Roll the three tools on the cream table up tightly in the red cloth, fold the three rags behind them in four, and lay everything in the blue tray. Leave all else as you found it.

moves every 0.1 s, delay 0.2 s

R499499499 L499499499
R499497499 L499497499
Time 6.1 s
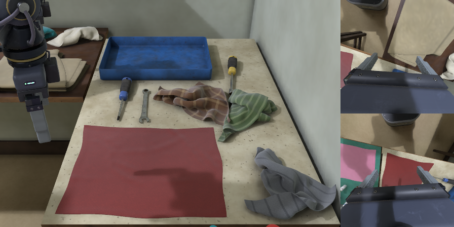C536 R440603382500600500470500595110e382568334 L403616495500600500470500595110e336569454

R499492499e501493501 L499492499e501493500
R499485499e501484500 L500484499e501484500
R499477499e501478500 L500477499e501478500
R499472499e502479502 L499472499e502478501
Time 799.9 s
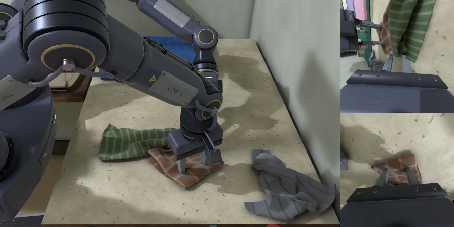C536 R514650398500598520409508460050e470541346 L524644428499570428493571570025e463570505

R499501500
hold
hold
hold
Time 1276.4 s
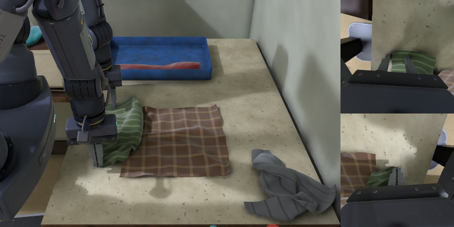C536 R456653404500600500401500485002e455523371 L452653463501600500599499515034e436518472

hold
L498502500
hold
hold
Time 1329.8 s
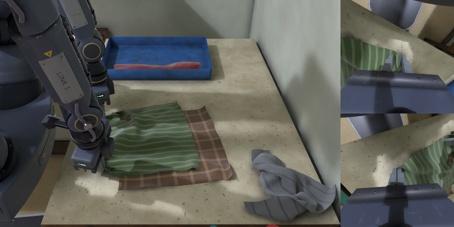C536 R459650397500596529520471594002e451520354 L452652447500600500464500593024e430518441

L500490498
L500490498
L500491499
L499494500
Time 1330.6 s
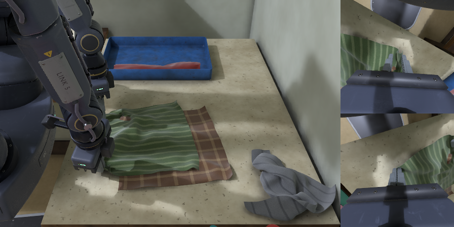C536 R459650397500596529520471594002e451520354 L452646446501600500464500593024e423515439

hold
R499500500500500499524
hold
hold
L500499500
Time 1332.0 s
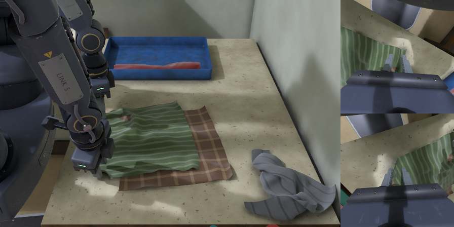C536 R459650396500596529520471594026e451521353 L452645445500600500464500593024e422515439

R501496489499497499500 L500490501500501500500
R502493489499496499500 L502489503500503500500
R503489492498495498500 L506489506500506500500
R504485495497494498500 L509489508500509500500
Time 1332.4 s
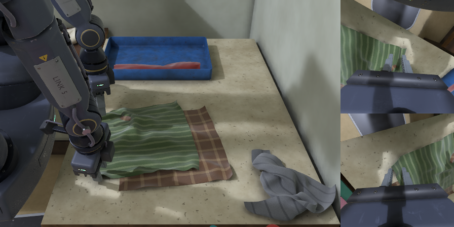C536 R460649392500596529516472594026e448520348 L453642446499600500464500593024e418513440

R504482498496494498500 L512490511500511500500
R504481499495494499500 L512490511500512500500
R503482500495494499500 L512491511500511500500
R503485500496495499500 L509492509500510500500
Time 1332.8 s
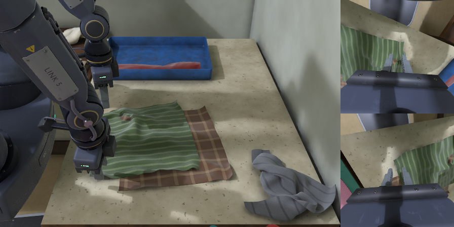C536 R462642390500597524507476597026e441515348 L458637449499600500479500598024e418511444

R502489500498496499500 L507494506500508500500
R500493500499498499500 L504496504
R499497500499499499500 L501498502501502499500
R499499500
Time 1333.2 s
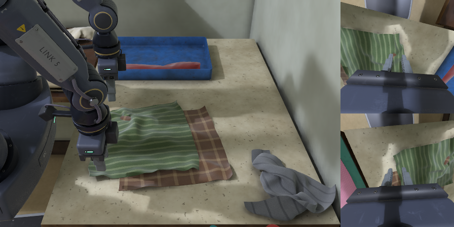C536 R463638390500598520501480598026e436513348 L461635452499600500490500599024e419511447

L499500500500500500500
hold
hold
R500499500500498500514 L500499500500502500520
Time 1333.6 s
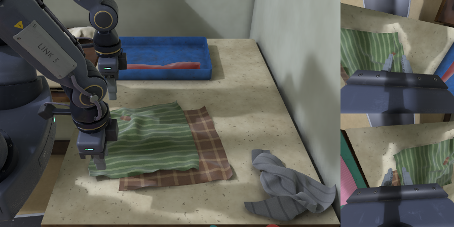C536 R463637390501598519500481598026e435513348 L461635452499600500491500600024e419511447

R502499501500496500500 L502499501500503500500
R506498502499493499500 L505499503500506499500
R510498503498490498500 L508499505500509499500
R512497504498487498500 L510498506500512500500
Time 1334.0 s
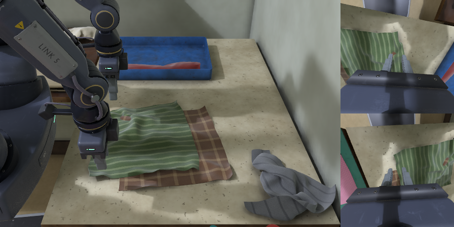C536 R464637390500598519497481598037e436513348 L462635452499600500494500600039e419511448

R513497504498486498500 L512498506500513500500
R514496503497485498500 L513498506500514499500
R514496504497484498500 L513498506500514499500
R515496505497484497500 L513497506500514499500
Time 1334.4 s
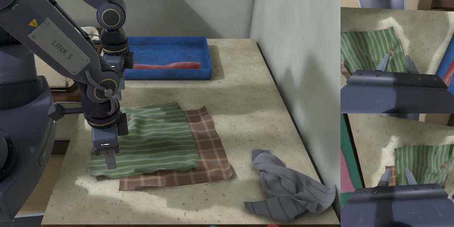C536 R469636391500599516479484596040e439514349 L467634455500600500510500599044e422511451

R514497504498485497500 L513497507500514499500e507503505
R514497504498485498500 L513498506500514500500e508503505
R514496503497484498500 L512498506500514500500e508503506
R515496504497484498500 L512498506500514499500e508503508
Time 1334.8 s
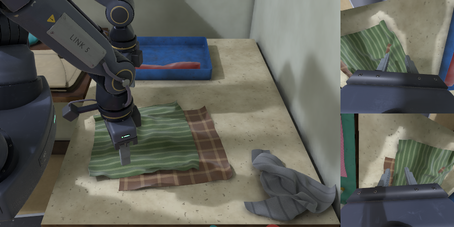C536 R476635393499599512455489588040e442516350 L473633458501600500533500595044e425512454

R514496504497485497500 L512498506500514499500e507502509
R514497504498485497500 L513498506500514499500
R514497504498485498500 L513498507500514500500
R515497504498485498500 L513498506500514500500
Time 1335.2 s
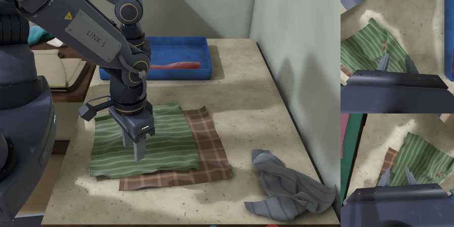C536 R482633394500600508438494578040e445517351 L478633460501600500549499587044e428513458

R515498504498485498500 L513499505500513499500
R515500505498484498500 L513500505500513499500
R516502506498484499500e515511501 L513502504501513499500
R516504506498484499500 L513503504501513500500
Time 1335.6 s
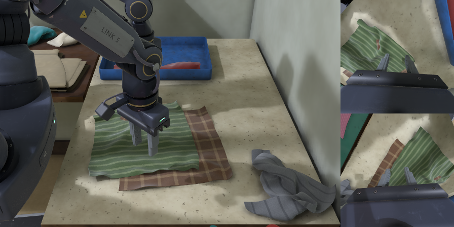C536 R488633396501600506422497563040e449520352 L484633462502600500565499576044e432515461

R516504506499484499500 L514504503500513500500
R516504507499483499500 L514504503500513500500
R517504507499484499500 L514504503500513500500
R517505506499484499500 L514503503500513500500
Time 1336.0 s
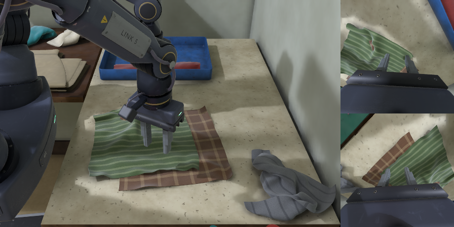C536 R496635399501600504408500540040e456524353 L490634464502600500580499561044e436518463

R516505506499484499500 L514503504500513499500
R516505506499484500500 L513503503500512499500
R516504507499484499500 L513504503501512500500
R517504507499484499500 L514504503501513500500
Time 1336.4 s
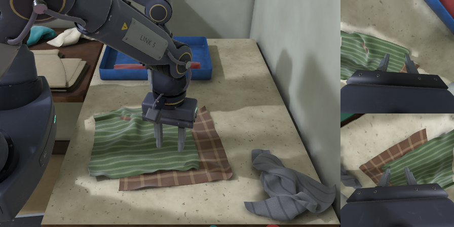C536 R502637401501600502402501521040e461529355 L496636465502600500588498547044e441521466

R516505506499484499500 L514504503500513500500
R515504505498485499500 L512503503500512499500
R513503505499487499500 L511503502500510499500
R508502504499491500500 L507501501500507500500
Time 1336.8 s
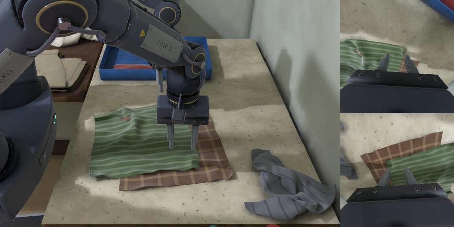C536 R509639404501600501400501498040e466534356 L502638466502600500595499530044e445524468

R505501502500495500500 L504501501500504500500
R502500502500497500500
hold
hold
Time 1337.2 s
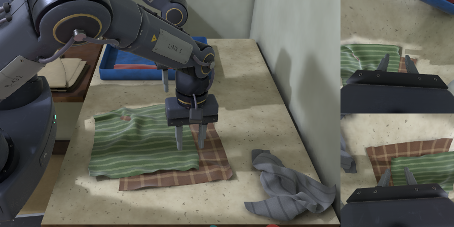C536 R513640405501600500401501486040e468537357 L505639467502600500598498521044e447526469

hold
R500501499500501499500 L499501500
R500503498500502499500 L498504499
R501507497500504499500 L497509499500500501500
R502511497500506499500 L497512498
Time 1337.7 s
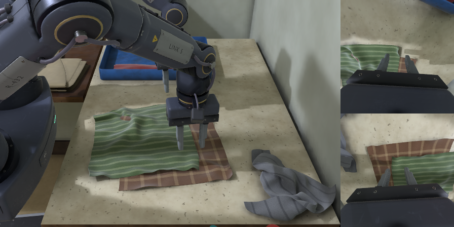C536 R513640405502600500401502486040e468537357 L505639467502600500598498521044e447526469

R502514496500507499500 L497515498500499501500e510508494
R502514497500506499500 L496517498
R501514497500504499500 L497516499
R501513498500503499500 L498515499500499500500
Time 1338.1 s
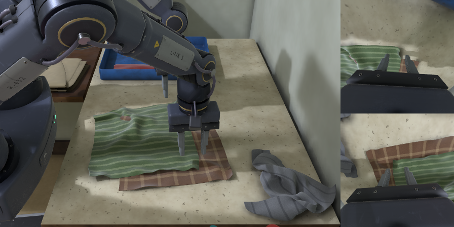C536 R514645404503600500400503495040e470539358 L504645466500600500597500522044e450529467

R500510499 L499511500
R500508500 L499509500
R499505500 L499506500
R499503499 L499503500
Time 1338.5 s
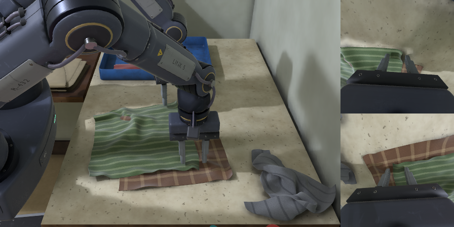C536 R515650403504600500400504498040e472541360 L503651466500600500597500523044e453531466

L499501500
R499500500
hold
hold
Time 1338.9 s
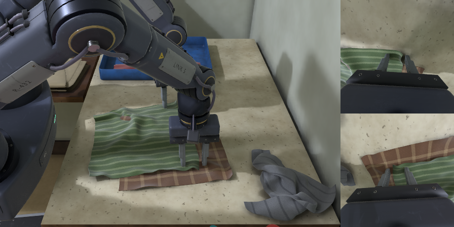C536 R515652403504600500400504498040e472541360 L503652466500600500597500523044e454532466

hold
R499500500
R499501500 L500501500
R499502500 L500502500
L499502500
R499501500 L499501500
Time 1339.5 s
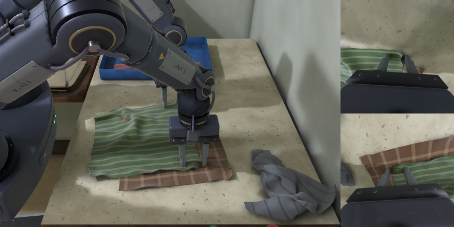C536 R515652403504600500400504498040e472542360 L503653466500600500597500523044e454532466

R499501500 L499501500
R499502500 L499502500
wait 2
R500502500500500500493 L499502500500500500493
hold
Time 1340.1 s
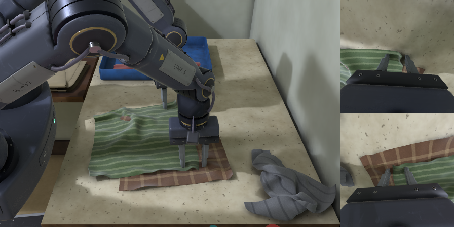C536 R515653403504600500400504498040e473542360 L503653466500600500597500523044e454533466

hold
R499501499501500500494 L499501500500500500504
L499501500500500500504
R500501499500500499500 L499501500500500499493
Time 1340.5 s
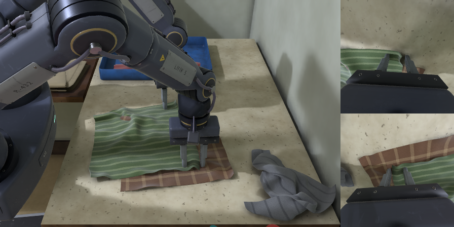C536 R515653403503600500400503498030e473543360 L503653465500600500597500523037e454533466

hold
hold
hold
hold
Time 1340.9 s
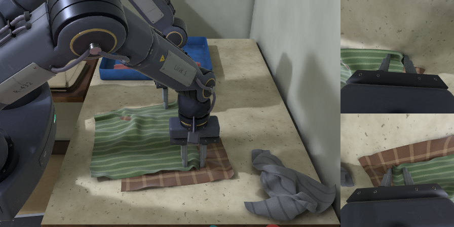C536 R515653403503600500400503498030e473542360 L503653465500600500597500523032e454533467

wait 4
R499500499500500500493 L500502500500500500493
R499501499
R500501500 L499501500
R500501500500500499504 L499501500500500499493
R500501500500500499493 L499501500500500499493
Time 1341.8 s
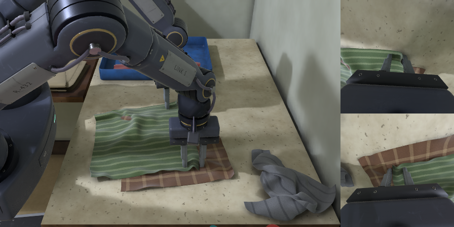C536 R515653403503600500400503498024e473542360 L503653465499600500597501523023e454533467

L499501500500500499493
L499501500500500500493
R499501500500500500504 L498502500500500500495
L498502501500500500496
